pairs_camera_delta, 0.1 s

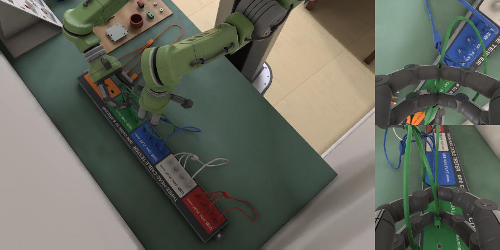R -182 -62 990, 48 84 24, -80 53 -29, 0, tips 19 -4 143, 18 5 143, -18 7 146, -18 -9 145. L -93 -41 922, -17 31 93, -35 87 -35, 0, tips 18 8 131, 18 -5 131, -18 -6 131, -18 7 131. Base. Camera 980, 6 -36 -93

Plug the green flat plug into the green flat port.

R: position x=+0 y=+0 z=+0 thumb thumb_x=+0 thumb_y=+37 thumb_z=-29 index index_x=+0 index_y=-49 index_z=-49 middle middle_x=+0 middle_y=-53 middle_z=-56 ring ring_x=+0 ring_y=+53 ring_z=-55 | L: position x=+0 y=+0 z=+0 thumb thumb_x=+0 thumb_y=-15 thumb_z=-11 index index_x=+0 index_y=+22 index_z=-17 middle middle_x=+0 middle_y=+22 middle_z=-17 ring ring_x=+0 ring_y=-21 ring_z=-16 | base forward=+0 left=+0 turn_left=+0.0
